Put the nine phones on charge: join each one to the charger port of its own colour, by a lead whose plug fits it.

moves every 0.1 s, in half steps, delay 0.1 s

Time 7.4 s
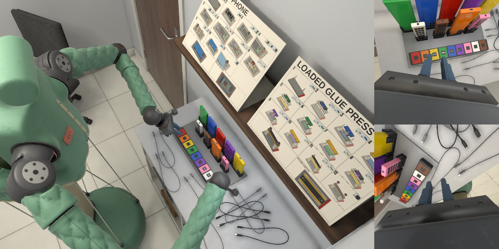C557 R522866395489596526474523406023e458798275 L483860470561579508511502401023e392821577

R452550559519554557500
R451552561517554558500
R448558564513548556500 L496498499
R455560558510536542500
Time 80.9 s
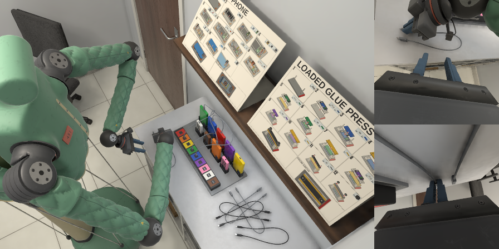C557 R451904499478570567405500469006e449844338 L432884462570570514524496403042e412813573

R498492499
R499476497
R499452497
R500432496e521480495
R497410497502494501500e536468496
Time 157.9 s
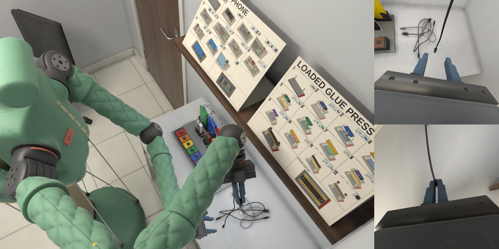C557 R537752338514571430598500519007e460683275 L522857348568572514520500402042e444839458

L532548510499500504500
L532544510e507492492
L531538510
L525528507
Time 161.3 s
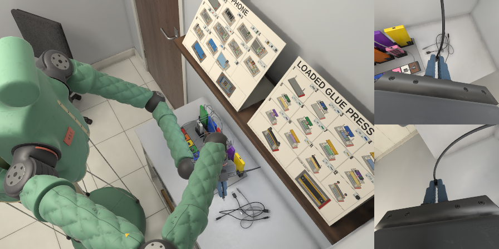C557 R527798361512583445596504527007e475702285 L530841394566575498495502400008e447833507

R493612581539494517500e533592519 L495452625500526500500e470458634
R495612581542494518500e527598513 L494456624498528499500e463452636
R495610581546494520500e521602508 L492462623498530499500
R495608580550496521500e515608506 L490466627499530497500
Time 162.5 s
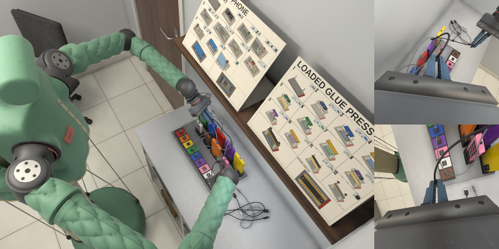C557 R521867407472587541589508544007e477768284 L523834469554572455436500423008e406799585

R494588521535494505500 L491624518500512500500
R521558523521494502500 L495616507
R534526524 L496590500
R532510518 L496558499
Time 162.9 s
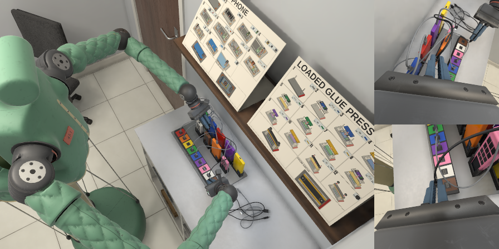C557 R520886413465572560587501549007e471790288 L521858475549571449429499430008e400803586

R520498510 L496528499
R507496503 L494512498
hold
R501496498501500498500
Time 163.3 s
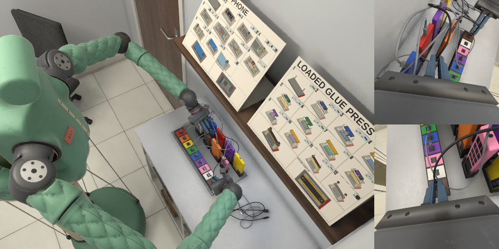C557 R525888416465572560587500549007e473793292 L521867475549571450429500430008e399806584

hold
hold
hold
hold
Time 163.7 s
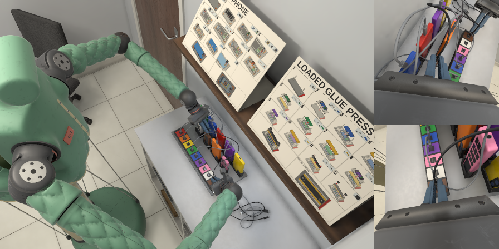C557 R525888416466572561587500549007e473793292 L521867475549571450429500430008e399806584

R498498495 L500496496
hold
L498496495
hold
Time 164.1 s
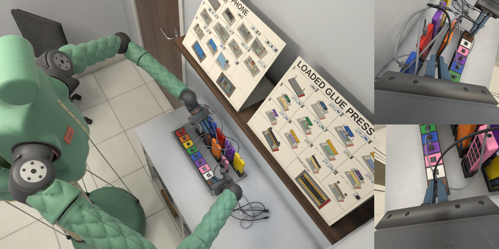C557 R525888415466572561587500549007e473793292 L521867475549571450429500430008e399806584

L497496497500502500500
hold
R497498497 L496498499
R497500497502502501500 L492500499501500498500
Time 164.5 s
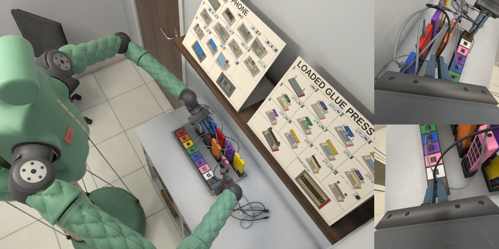C557 R525888415466572561587500549007e473793292 L521867475549571449428500430008e399806584

R497502497504502501500 L489502500
R497502497 L492502499
R497502497e506506517 L496502499
R498504499 L499502497
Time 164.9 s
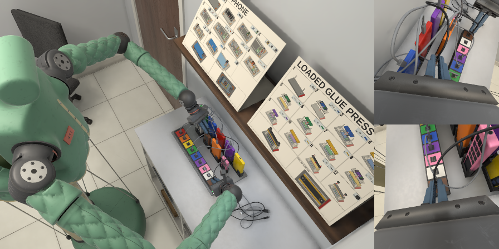C557 R525889415466571562587500549007e472794292 L520868475549571449428500430008e398806584

R498504499 L499504497
R498506499 L499508497
R499504497
L497502497
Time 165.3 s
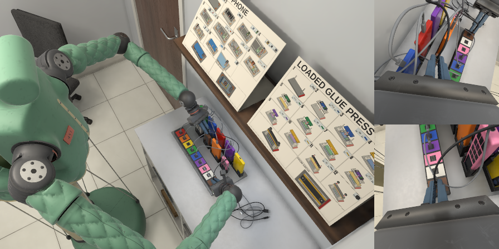C557 R525890415466571562587500549007e472794292 L520869475549571449428500431008e398807584

hold
hold
hold
R496510499498500499500 L499510497502500501500
R496520500497500497500 L500520496504500501500
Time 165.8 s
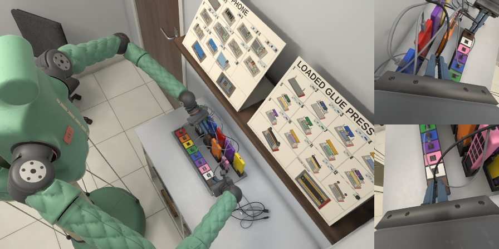C557 R525890415465570562587500549007e472794293 L520869475549571449428500431008e398807584

R496524500495500496500 L500524494505500504500
R495528502495500496500 L502526494504500506500
R495522502496500499500 L501522496
hold
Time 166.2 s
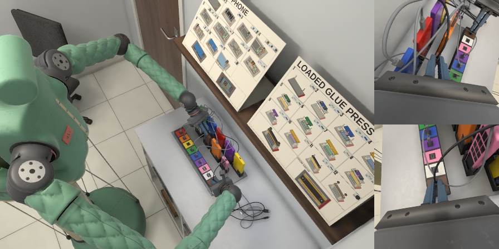C557 R525892415466572561587499549007e472795294 L520871475549572450428501431008e399808583

hold
R495520502 L501520496
R496510500498500499500 L499510497502500501500
R497500497502500501500 L496500499498498499500
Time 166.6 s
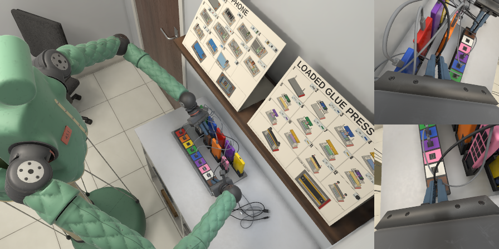C557 R525892415466572561587499549007e472796294 L520871475549572450428501431008e400808583

R497498497 L496498499
L496498499500500500500
hold
hold
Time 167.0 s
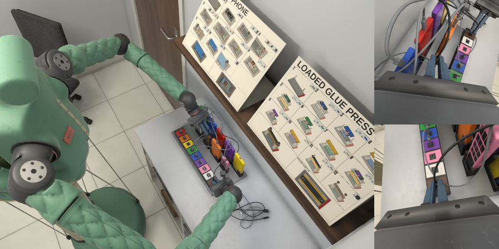C557 R525892415465570562587500549007e472796293 L520871475549571449428500430008e398808583

R497498497498500499516 L497498497503500499515
R499498497500500500500 L497498497
Re508500514
L496498499500500500500
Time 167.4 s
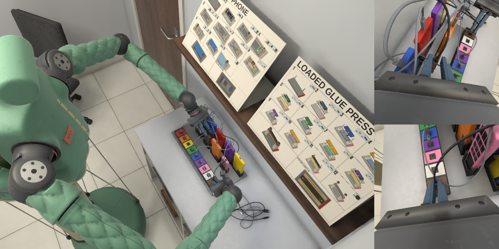C557 R525892415465571562587500549008e472796293 L520871475549571450428501430023e398808583

R497494497 L496496499
R500490494 L495490502
R505482487 L490482509498502499500
R512468475 L482468519
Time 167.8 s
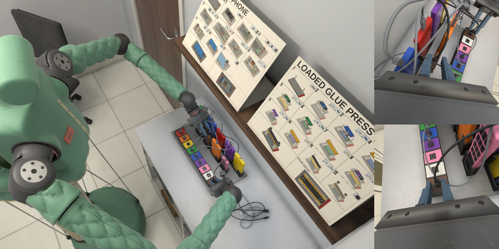C557 R525892415466571562587499549023e472795293 L520871475549571450428501430023e398808584

R516454463499500502500 L473456526
R525440452 L464442533
R528434444498504506500e503466480 L457434539
R534434438487522518500e511452483 L453418544
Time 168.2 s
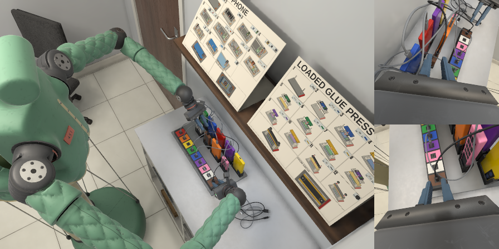C557 R529883408465571562587500549023e471790288 L515863480549570449428500431023e393801590

R535444441472542534500e518446492 L456406537500502500500
R532464450464554544500e523454507 L472390511498508499500
R530480460463560548500e524460516 L491378477498512499500
R527492469463562546500e526470523 L509390437498516499500
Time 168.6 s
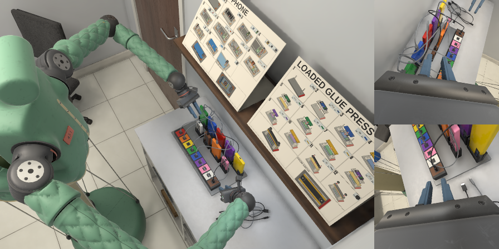C557 R536872397466574558594525523023e473779283 L507844488548570448426500432023e385787598

R528498472463564546500e523474524 L518410402498520499500
R526502476466564545500e525480529 L520446379500522500500
R522502481468564545500e525482531 L518472368500520500500
R522504483470566546500e524486533 L515496365502520501500
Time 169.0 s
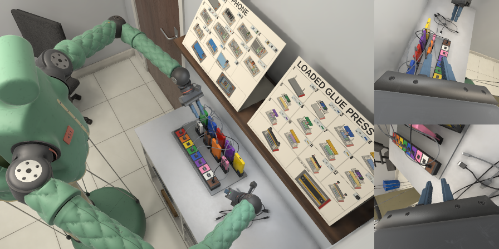C557 R542872391466577554579554472023e477771285 L510826470541570441418500443023e399789593

R523502483470568544500e522488532 L511510363501518503500
R522504483473566543500e523494535 L509516369501516503500
R523506485472566545500e522498538 L507514374502514501500
R523510485473568548500e521502540 L504506394502512501500
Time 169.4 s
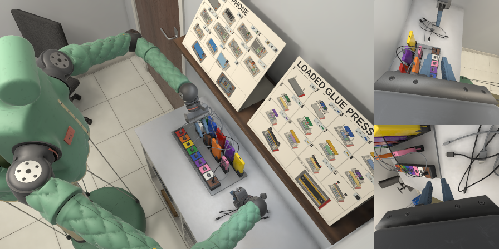C557 R547873388467578554537563432023e480767288 L514828443532571437411499454023e419800578

R525510486474568546500e521504540 L503496424
R525510486476568546500e514516535 L500494461500504500500
R523508490478568547500e509534531 L497492486
R521512489480568548500e503546527
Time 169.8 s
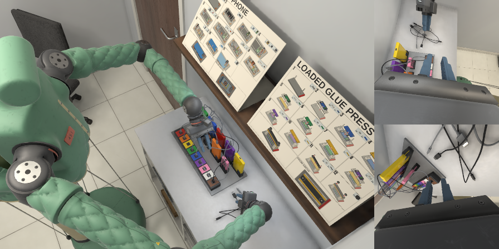C557 R553876385467577555479551417023e482765292 L515829426528571436409499459023e430805566

R523516490480568548500e502552529
R520524493481566550500e500564534
R518530498483564549500e500566539
R504544512489552541500e499572542
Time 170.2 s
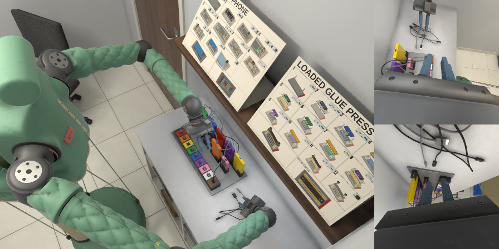C557 R558880383468574560428522434023e481773294 L515828426528571436409499459023e431805566

R493550525493536529500e499570547
R487542527495520518500
R492522516
R495504507
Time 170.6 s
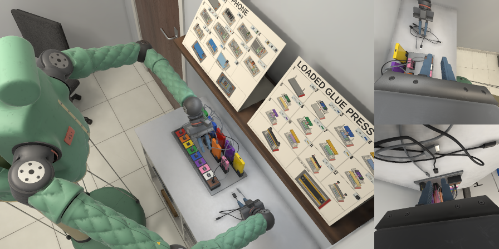C557 R558890387469570564410500456023e480783298 L515828426528571436409499459023e430805566

hold
R497496501 L496498499
hold
hold
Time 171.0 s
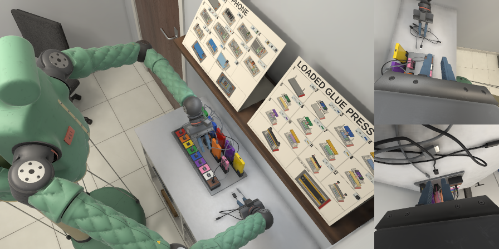C557 R558891388469571564410500457023e480784299 L515828426528571436409499459023e430805566

hold
L497498501
R499496504
hold
R497496501 L497498501
hold
